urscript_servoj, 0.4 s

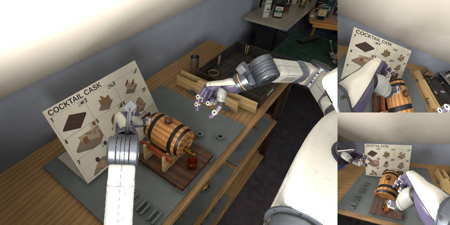R joints 57 64 -42 141 63 -72 91, 439 -131 1087, 6 60 -80, 99 -12 -1, 23, tips 14 20 124, 15 73 125, 7 44 74, -10 40 66, -22 39 59. L joints 44 32 -32 116 54 -61 84, 566 28 1101, 4 -90 -43, -99 -9 9, 19, tips 15 -24 125, 15 -71 125, 6 -44 74, -10 -41 66, -21 -39 60. Torso joints 693. Camera 118 442 1653, 48 -58 -66, -77 -63 0
servoj([0.9865, 1.1142, -0.7388, 2.4689, 1.0997, -1.2593, 1.5941]) # right
rq_move(194) # right
set_thumb([0.014, 0.020, 0.124]) # right
set_index([0.015, 0.073, 0.125]) # right
set_middle([0.007, 0.044, 0.074]) # right
set_ring([-0.010, 0.040, 0.066]) # right
set_little([-0.022, 0.039, 0.059]) # right
servoj([0.7596, 0.5634, -0.5530, 2.0243, 0.9471, -1.0712, 1.4715]) # left
rq_move(206) # left
set_thumb([0.015, -0.024, 0.125]) # left
set_index([0.015, -0.071, 0.125]) # left
set_middle([0.006, -0.044, 0.074]) # left
set_ring([-0.010, -0.041, 0.066]) # left
set_little([-0.021, -0.039, 0.060]) # left
set_torso([0.693])

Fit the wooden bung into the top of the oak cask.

halt
